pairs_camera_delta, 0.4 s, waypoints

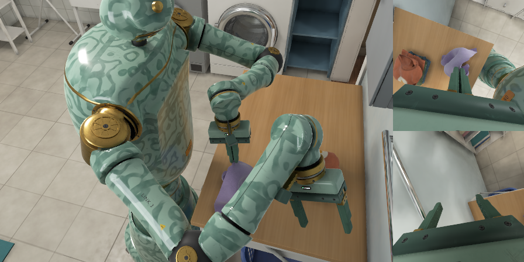R 262 188 676, 38 87 32, -73 7 68, 80. L 110 79 972, 19 79 58, -96 2 28, 2. Base. Camera 1790, -6 -68 -73

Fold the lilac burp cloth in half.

R: position x=-5 y=+1 z=+5 rotation rx=-0.2 ry=-1.5 rz=-0.6 | L: position x=+1 y=-1 z=+2 rotation rx=+0.1 ry=+0.3 rz=+0.3 grip=+1
